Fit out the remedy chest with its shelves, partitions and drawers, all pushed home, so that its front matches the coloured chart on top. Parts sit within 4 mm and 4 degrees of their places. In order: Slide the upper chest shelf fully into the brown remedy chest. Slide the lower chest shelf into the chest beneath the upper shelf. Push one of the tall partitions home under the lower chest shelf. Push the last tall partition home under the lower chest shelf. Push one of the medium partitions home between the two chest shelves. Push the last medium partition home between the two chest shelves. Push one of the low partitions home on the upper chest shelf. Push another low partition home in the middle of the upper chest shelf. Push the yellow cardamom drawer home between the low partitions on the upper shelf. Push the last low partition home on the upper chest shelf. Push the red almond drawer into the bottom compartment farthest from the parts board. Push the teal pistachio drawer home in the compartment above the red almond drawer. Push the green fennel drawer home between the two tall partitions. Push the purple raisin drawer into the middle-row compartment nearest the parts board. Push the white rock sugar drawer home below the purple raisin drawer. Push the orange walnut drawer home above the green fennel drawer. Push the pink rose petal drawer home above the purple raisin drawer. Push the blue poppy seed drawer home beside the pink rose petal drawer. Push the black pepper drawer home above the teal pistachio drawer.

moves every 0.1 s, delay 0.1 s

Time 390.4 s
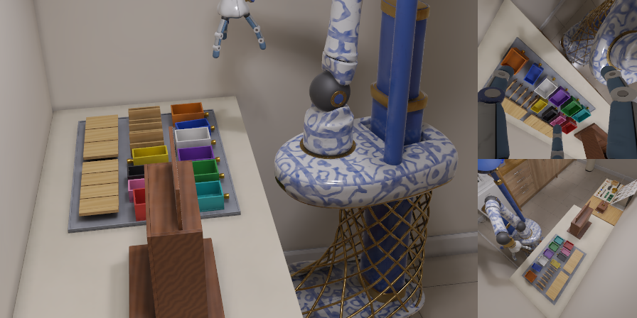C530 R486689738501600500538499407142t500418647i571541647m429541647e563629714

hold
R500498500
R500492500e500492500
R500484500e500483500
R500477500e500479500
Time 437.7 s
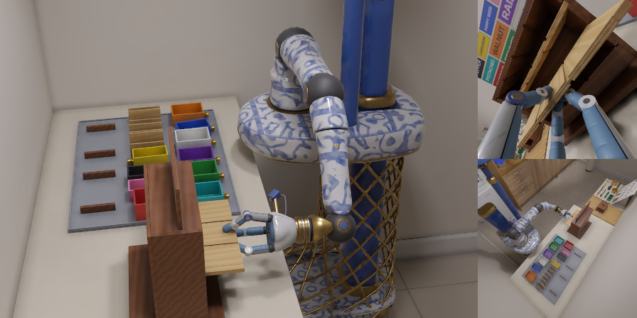C530 R481736572401495486495600502004t500484646i504504646m493504645e539684642

hold
R493499499
R486499498
R483499498500500499500
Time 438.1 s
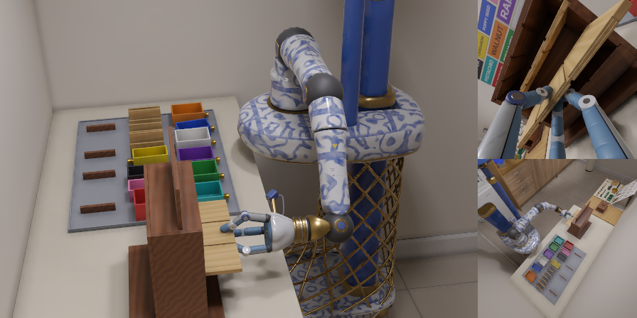C530 R478736572401495486494600502004t500484646i504504646m493504645e538684641

R483499498
R482499498
R481499497e488502498
R481499497e487501499
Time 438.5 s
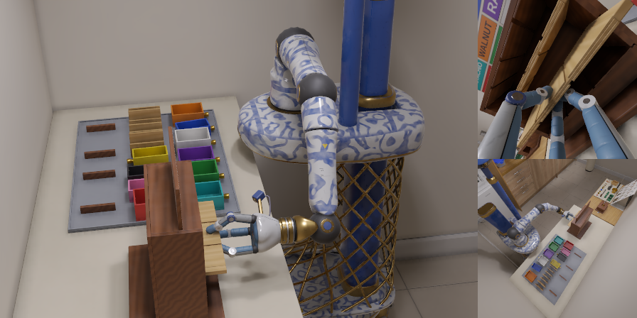C530 R471735571401496486495600502003t500484646i504504646m493504645e533684641

R482499498500500499500
R486499498
R488500499
R491500499
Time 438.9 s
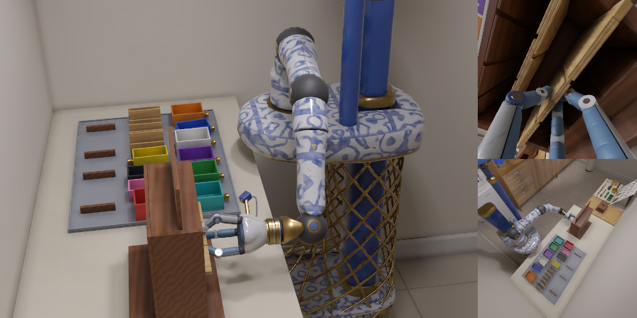C530 R464735570401496486496600502003t500484646i504504646m493504645e530685641

R493499500t500517492i480487485m519489486
Rt500506498i493495496m507496496
Rt500499500i501500500m499500500
Rt500499500i501501500m499501500
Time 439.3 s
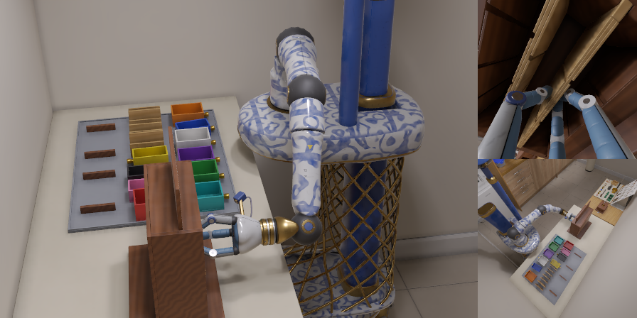C530 R462735570401496486496600502006t500483647i504505647m492505646e529685641

Rt500498499i502501499m499501499
Rt500498499m499501499
R500500500t500495500i506503500m494503500
Rt500492501i516507500m489505501
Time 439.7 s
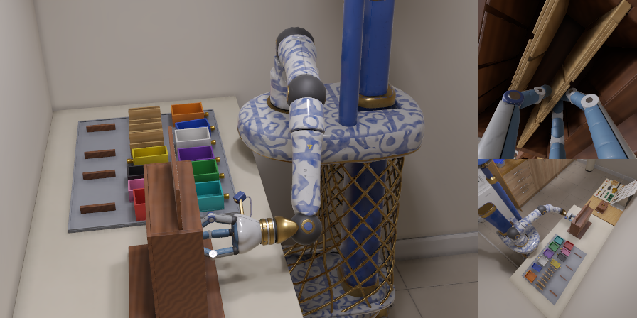C530 R462735570401496486496600502012t500480646i507507646m490507645e529685641

Rt500494501i519507500m488506501
Rt500498500i511504500m493504501
Rt500502499i504501500
Rt500502500i499500501
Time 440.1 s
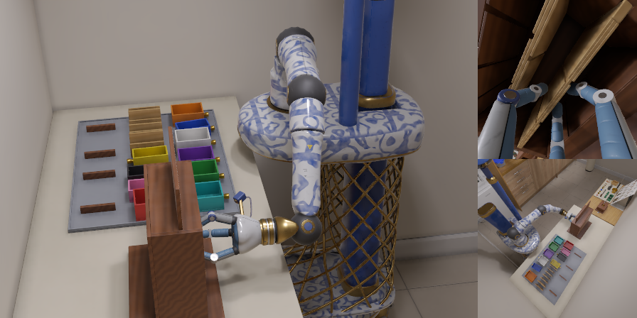C530 R462735570401496486496600502032t500476646i521512646m480512647e529685641

Rt500502500
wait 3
R511500502
R524500505499501500500
R537500512497502500500
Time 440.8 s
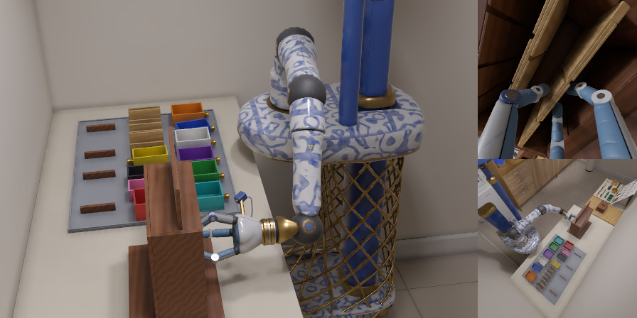C530 R466735570401496486496600501031t500477647i521512647m480512647e531684641

R544501521495504500500t500503500i497498500m503498500
R541501534490508501500t500503499i495497498m505497498
R531502545484512502500t500510496i487492494m513492494
R516503553479515502500t500502500i497498499m503498499
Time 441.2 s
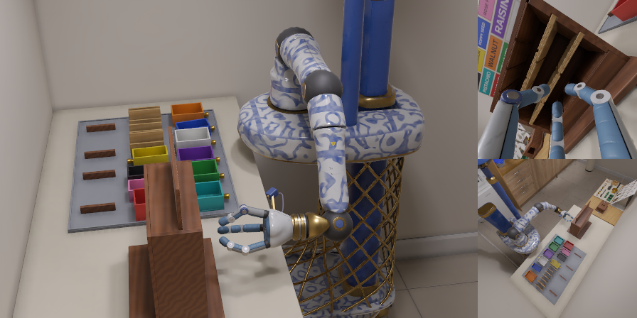C530 R483736582400494494495599490025t500479646i518510646m483510646e541681642

R505502558477518502500t500506498i492495497m507496497
R499502560475520503500t500496502i505503503m494503503e506491503
R496502562474521504500e509491503
R494501562474523505500t500496502e501487503
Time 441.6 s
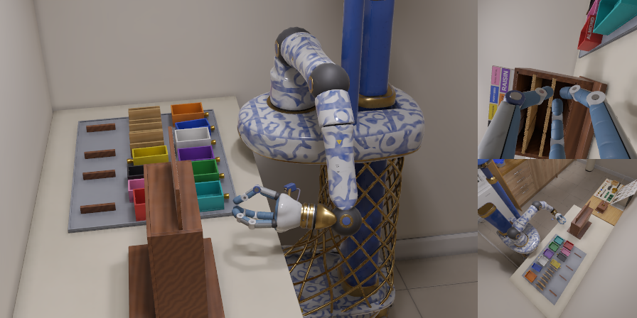C530 R487737608403492522483589458015t500483645i513507645m487507644e544677643

R492501563474524505500
R490500562474525506500
R489499562475526507500
R486499562475527508500
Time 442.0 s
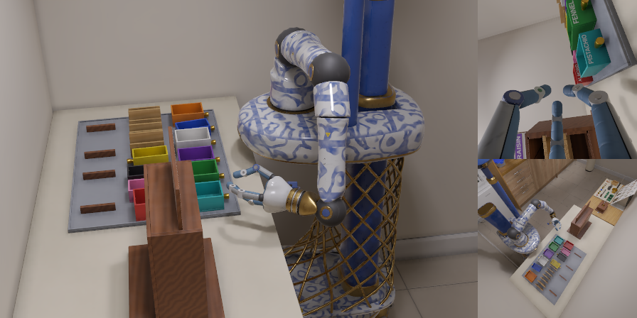C530 R484738636416498555458566438023t500480647i517510646m483509646e539668644

R484499562474527509500
R483498561474528510500
R481497560474528511500
R479496558474528512500
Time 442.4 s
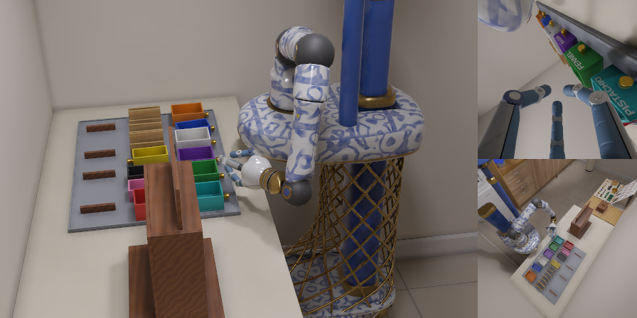C530 R479738664442513581426533442023t500480647i517510646m483510646e529655647

R479495557475528513500
R477495556475528513500
R475495555474527514500
R474494553475526515500
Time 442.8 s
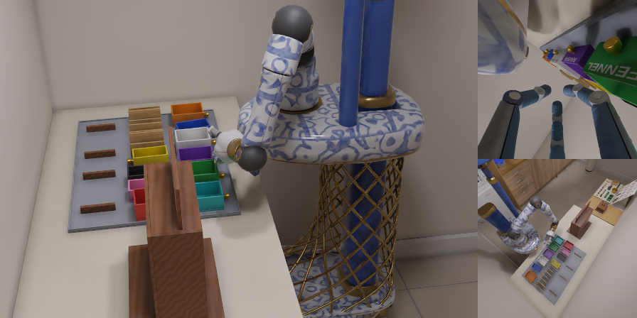C530 R471737689472536589404497471023t500480647i517510646m483510646e516639657

R473493552475526515500
R472493550475525516500
R472493549475524517500
R471492547474523517500
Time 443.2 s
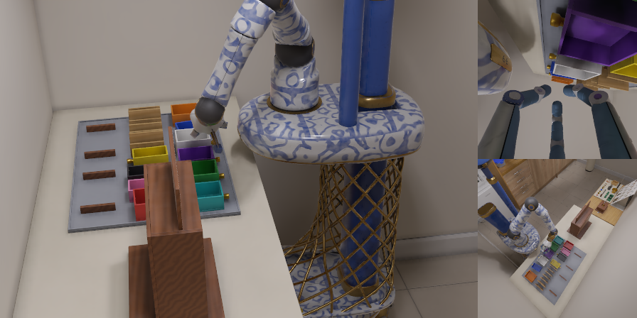C530 R461735712493563577406470516023t500480647i517510646m483510646e506624674

R470491546474523517500
R470491545475522518500
R469492544474521519500
R468492542474520519500
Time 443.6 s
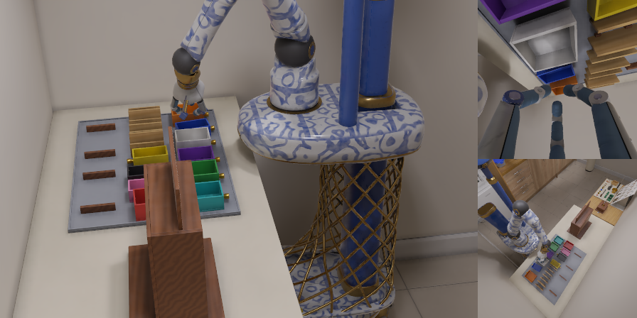C530 R449733731494587549429462559023t500480647i517510646m483510646e501612698

R468492541474519519500
R470492537476517518500e496491549
R473492534478514517500e497495542
R474496530480513516500e494499541
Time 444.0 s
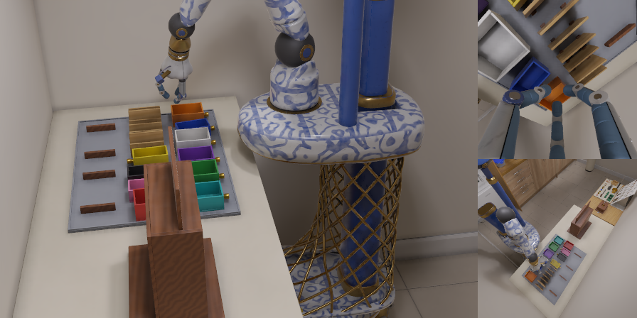C530 R436730748478596518459474588023t500480647i517510646m483510646e499608719

R476502528481512515500e489503542
R478507526482511514500e487507544
R481515521485509512500e485511545
R486524515488507509500e481516543
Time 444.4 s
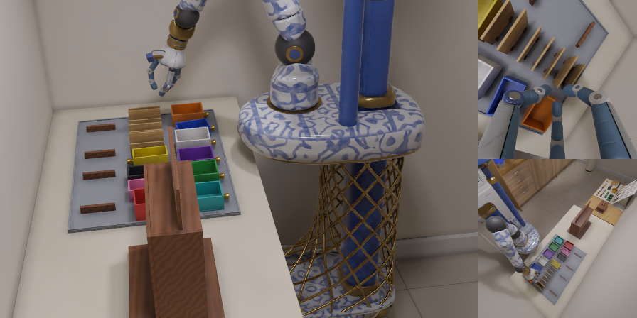C530 R425732759459591499480493598023t500480647i517510646m483510646e494611738

R491527509492504506500
R495525503496501504500
R498517500
hold
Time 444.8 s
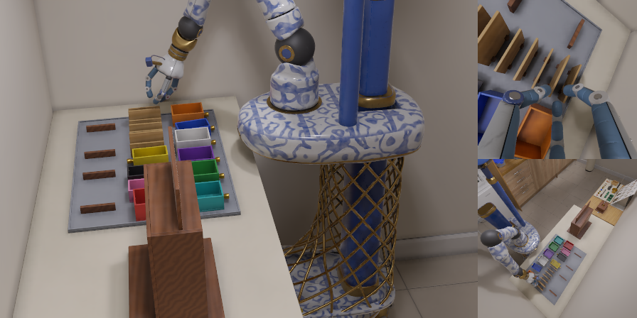C530 R422743762451587493486501599023t500480647i517510646m483510646e487617749

R500501500500500500500
hold
hold
R500503499
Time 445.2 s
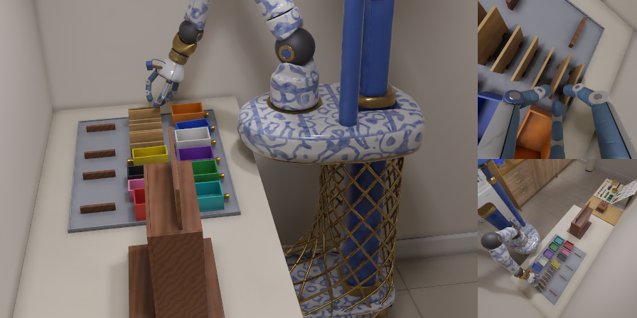C530 R422744763451587493486500599023t500480647i517510646m483510646e487618749

R499507500500500501500
R499511500500500502500
R499511500t500501500
R500510500t500505500i496498500m504498500
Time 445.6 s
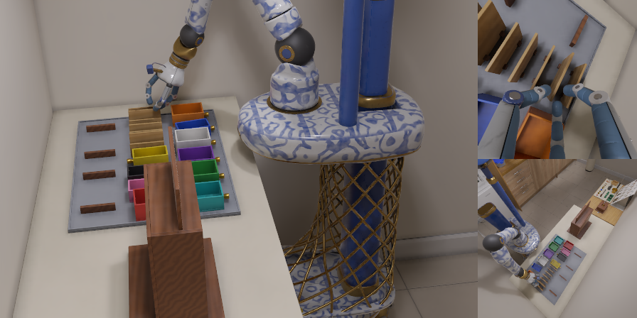C530 R422748762449586493486500599023t500480647i517510646m483510646e483620750

R500509500
R500507500t500505500i496497500
R500503500t500505500i496497500m504498500
R500501500t500505500i496497500m504498500
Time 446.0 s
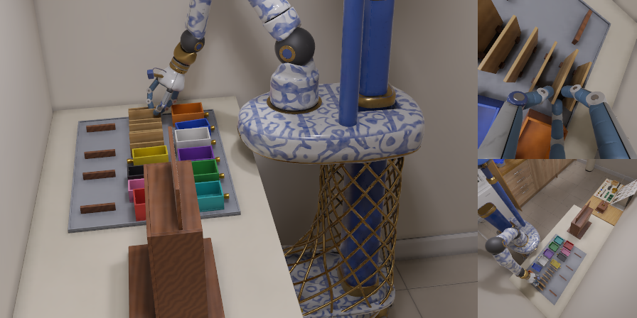C530 R421751763449586493486500599013t500486647i513507647m487507646e480622750

Rt500505500i495498500m504498500
Rt500500499i499500500m504498500
Rt500505497i494496496m505497497
Rt500513492i485490489m515491490
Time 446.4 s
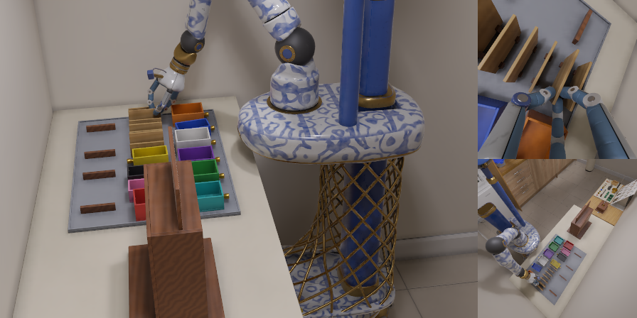C530 R421751763449586493486500599008t500488647i510507647m491506647e480622750

Rt500521488i477485482m522486483
Rt500523487i478485483m521485483
Rt500522487i480485484m519486484
Ri481485484
R500493500t500521487i481484484m518485484
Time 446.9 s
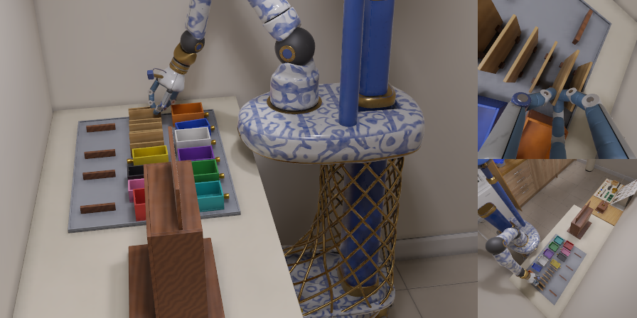C530 R421751762449586493486500599001t500490646i505505644m494505644e480622750

R500483500
R500469500
R499456500500499501500
R499456501i482483484m518484484
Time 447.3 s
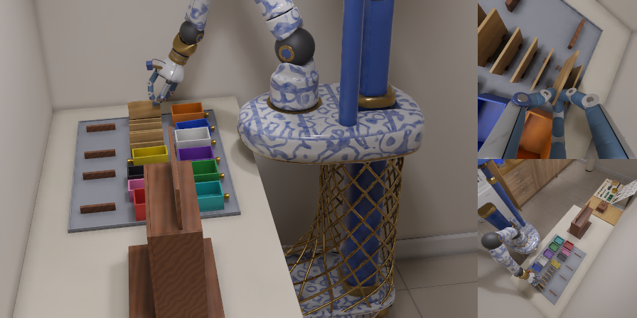C530 R421738762449586493485500599001t500490646i505505644m494505644e491615747

R500466501500500500500
R499481500
R500493500
R500499500i483483485m517484485
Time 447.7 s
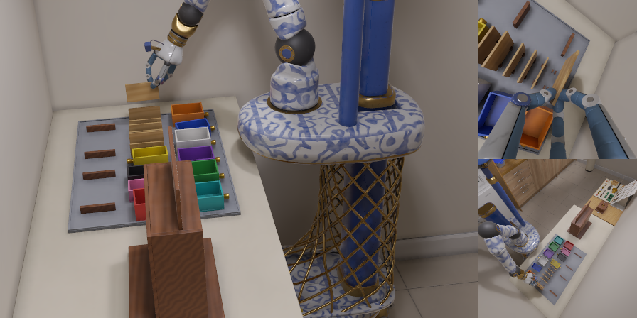C530 R421728763449586493485500599001t500490646i505505644m494505644e497611742

hold
hold
B498502500
B492507500
Rt500522486i484482485m516483485 B484513500
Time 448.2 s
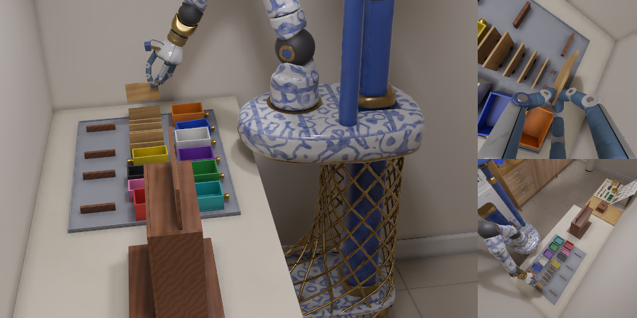C530 R422729762449586492485500599001t500490646i505505644m494505644e498611741

B476519499
B471524499
B467527499
B466527499
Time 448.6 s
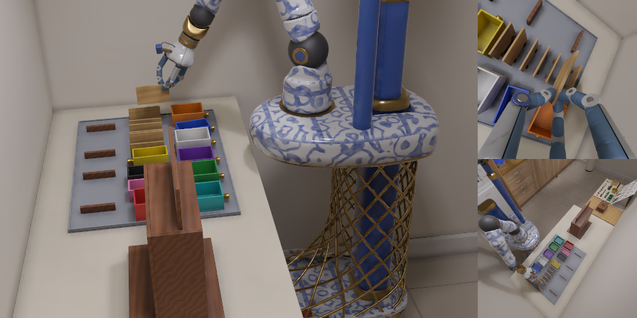C530 R434728755449586492485500599001t500490646i505505644m494505644e512611733

Ri485482486m515483486 B466527499
B469525499
B474522499
B480517500
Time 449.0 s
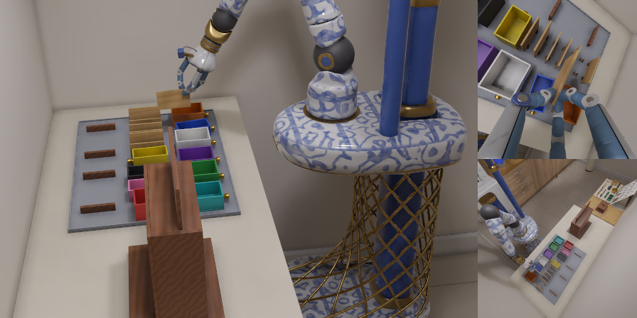C530 R450728745449586493486500599001t500490646i506505644m494505644e527611724

B487510500
Rt500523485i486481486m514483486 B494504500
hold
hold
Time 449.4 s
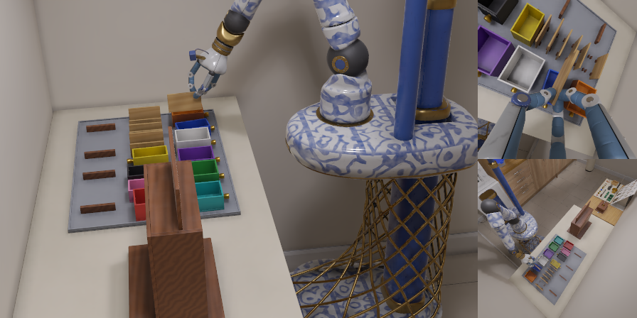C530 R456728742449586493486500599001t500490646i506505644m494505644e531611721

Rt500521487i478486482m521487483
hold
hold
R501499489500500499500
